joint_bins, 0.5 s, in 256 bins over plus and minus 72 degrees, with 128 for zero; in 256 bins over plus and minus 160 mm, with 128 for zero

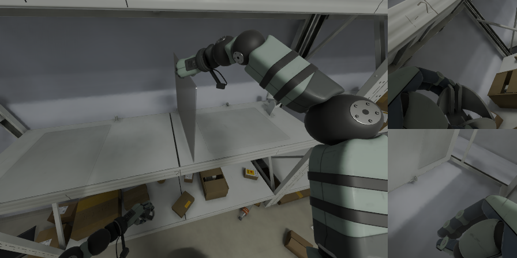R joints 130 19 79 60 38 -25 -143, 666 -25 1390, 88 10 -46, -14 99 -6, 0, tips 12 32 104, 19 43 105, 5 43 104, -10 42 102. L joints 157 134 -4 119 29 7 -135, 383 184 850, 25 -36 -90, -75 51 -42, 45, tips 14 -8 104, 20 -67 106, 5 -65 105, -8 -36 47. Torso joints 802. Base. Head -6 39. Camera 140 -8 1546, 77 -8 -63, -10 -99 0

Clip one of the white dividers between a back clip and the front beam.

129 130 128 129 128 128 128 1 129 128 128 128 128 128 128 128 128 128 128 128 128 128 128 128 128 128 128 97 127 128 128 128 128 128 128 128 128 128 128 128 128 128 128 128 128 128
